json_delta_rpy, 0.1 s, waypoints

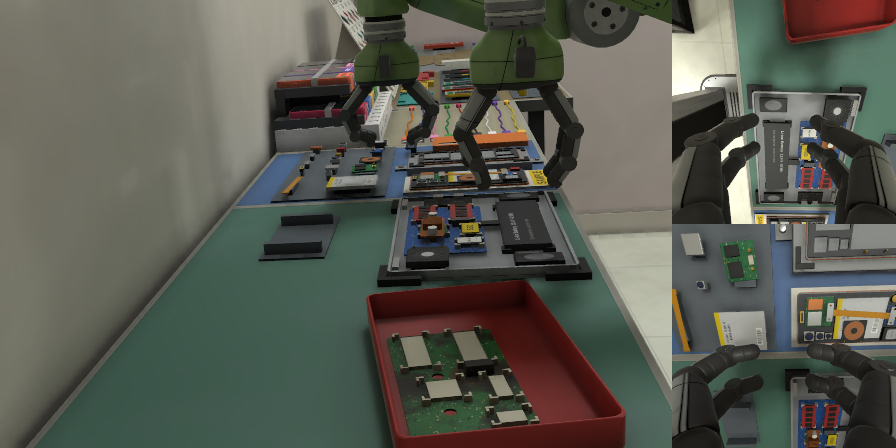R 484 -163 74, 0 0 -100, -100 2 0, 45, tips 19 -31 131, 18 30 131, -18 30 130, -18 -30 130. L 336 170 106, 1 0 -100, 100 -1 1, 56, tips 18 36 147, 18 -36 147, -18 -36 147, -18 36 147. Base. Camera 419 1044 324, 12 -95 -29, -99 -10 -8

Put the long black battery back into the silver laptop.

{"done": true}
